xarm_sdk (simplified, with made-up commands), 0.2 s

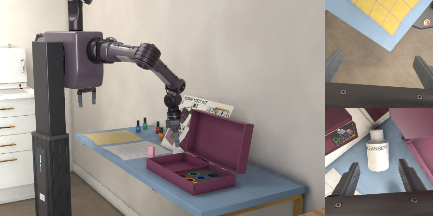R 299 -458 81, 8 -8 -99, -72 -69 0, 60. L 296 269 181, 0 0 -100, -96 -27 0, 110. Base. Camera -1158 -1817 607, 69 70 -18, 71 -71 0
right.set_servo_cartesian([298.6, -458.2, 81.1, -179.9, -6.4, -46.4])
right.set_gripper_position(464)
left.set_servo_cartesian([296.4, 269.1, 181.2, -180.0, -0.2, -74.6])
left.set_gripper_position(850)
base.move(0.0, 0.0, 0.0)

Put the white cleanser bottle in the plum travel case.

right.set_servo_cartesian([301.9, -456.6, 70.3, -179.9, -6.3, -48.2])
left.set_servo_cartesian([296.0, 269.1, 181.3, -180.0, -0.3, -74.6])
base.move(0.1, 0.0, 0.0)
